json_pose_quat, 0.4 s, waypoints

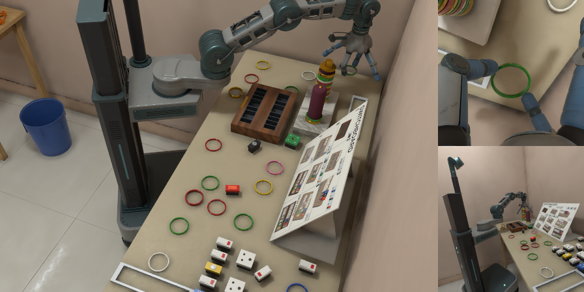R 743 -12 114, 0 0 -100, 76 65 0, 54, tips 0 -37 157, 114 0 146, 0 36 157, -114 0 146. Base. Camera 82 -1279 1134, 8 67 -74, 99 -12 0
{"arm": {"position": [0.743, -0.012, 0.114], "rotation": [0.001, 0.420, 0.908, 0.002], "gripper": 0.054, "thumb": [0.000, -0.037, 0.157], "index": [0.114, 0.000, 0.146], "middle": [0.000, 0.036, 0.157], "ring": [-0.114, 0.000, 0.146]}, "base": [0.000, 0.000, 0.000]}

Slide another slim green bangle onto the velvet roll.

{"arm": {"position": [0.694, -0.114, 0.210], "rotation": [-0.002, 0.478, 0.878, 0.000], "gripper": 0.040, "thumb": [0.000, -0.035, 0.157], "middle": [0.000, 0.032, 0.156]}}
